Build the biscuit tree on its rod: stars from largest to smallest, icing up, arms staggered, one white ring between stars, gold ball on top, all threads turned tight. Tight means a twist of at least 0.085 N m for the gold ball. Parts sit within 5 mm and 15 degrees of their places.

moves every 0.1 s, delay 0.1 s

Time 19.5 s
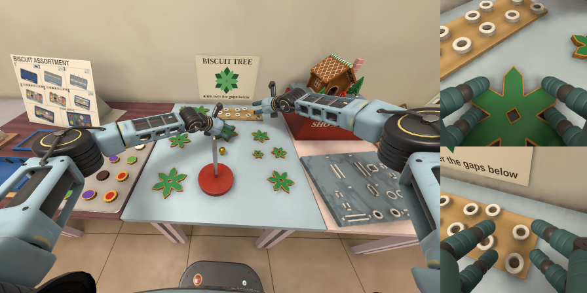C547 R547600408476560576595500531035t519474631i519526631m481526631r481474631e586546295 L506608382558560554568500427050t519534623i519469622m481459623r481540623e417562301 E503547

L497441477500509500500
L496438469500512500500
L495439461500516500500
L494440457500518500500
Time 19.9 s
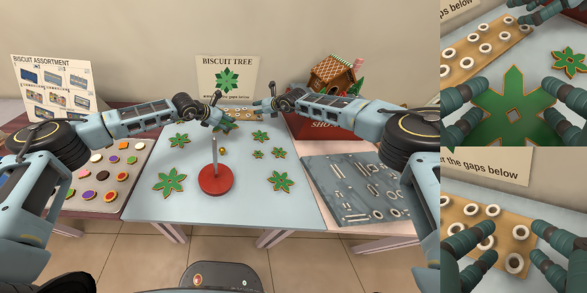C547 R547600408476560576595500531035t519474631i519526631m481526631r481474631e586546296 L505590374563560548561500420050t519534623i519468622m481460623r481540623e411555299 E503547

L494441454500519500500
L494441454500519500500
L494441453500519500500
L493442453500520500500
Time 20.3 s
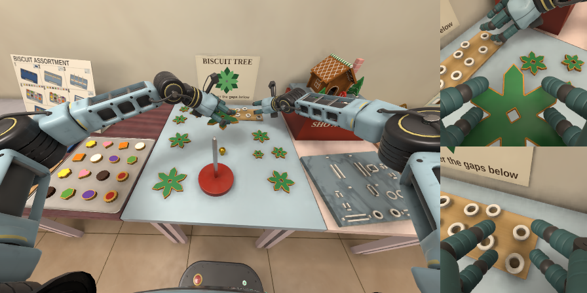C547 R547600408476560576595500531035t519474631i519526631m481526631r481474631e586547296 L504574362570560537546500411050t519534623i519468622m481460623r481540623e404550295 E503547

L493446449500520500500e486487489
L492453445499521500500e488489490
L493465438499521500500e484494487
L492477434499521500500e483499486
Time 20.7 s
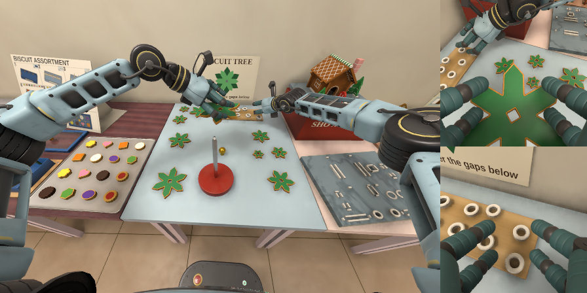C547 R547600408476560576595500531035t519474631i519526631m481526631r481474631e586546296 L501557344577561520525500403050t519534623i519468622m481460623r481540623e399547291 E503547

L492490431500520500500e482504485
L493499433500519500500e481507484
L494504443499516500500e484506486
R500499498 L495505457499512500500
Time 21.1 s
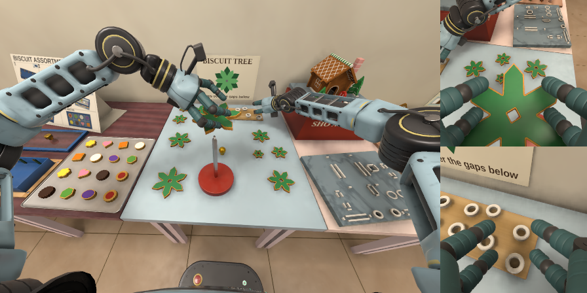C547 R547600408476560576595500531035t519474631i519526631m481526631r481474631e586546296 L499555324580560505506501400050t519534623i519468622m481460623r481540623e393548286 E503547

L497504473499508500500
hold
hold
hold
